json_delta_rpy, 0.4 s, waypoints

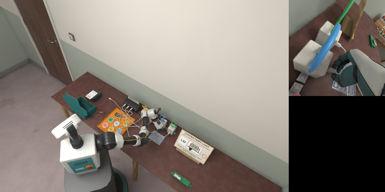R 272 -672 49, 8 2 -100, -81 -58 -7, 6, tips 15 36 124, 25 57 125, 5 55 125, -10 42 56, -22 41 51. Base. Camera -572 -233 1617, 62 -20 -76, -25 -97 4

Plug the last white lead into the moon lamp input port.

{"arm": {"position": {"x": 3.6, "y": -4.0, "z": -0.7}, "grip": 0.00, "thumb": {"thumb_x": 2.6, "thumb_y": 23.0, "thumb_z": -9.5}, "index": {"index_x": -3.0, "index_y": -12.0, "index_z": -5.0}, "middle": {"middle_x": 0.1, "middle_y": -10.4, "middle_z": -5.4}, "ring": {"ring_x": 0.3, "ring_y": -0.2, "ring_z": 0.3}, "little": {"little_x": 0.7, "little_y": -0.8, "little_z": 0.9}}, "base": {"forward": 0.1, "left": 0.1, "turn_left": 0.0}}
